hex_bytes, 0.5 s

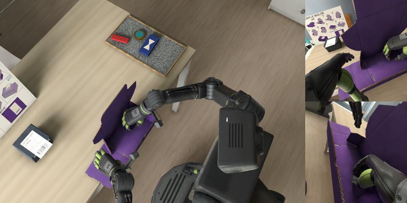R -25 1510 574, 2 100 -3, -96 1 -28, 10, tips 16 36 123, 21 61 124, 4 61 124, -13 65 121, -28 67 109. L -101 1445 398, 18 93 33, 85 2 -52, 96, tips 15 23 117, 21 -117 118, 4 -118 119, -12 -118 115, -28 -114 94. Base. Camera 2306, 4 91 42, 100 -4 0

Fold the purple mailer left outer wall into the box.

7FF8117C77E47FE801B727F37A980A7FE84680B80082E80C80080080080080080079F7F28EB80A84F804000800800800800800800800800800800800800800800800800800800
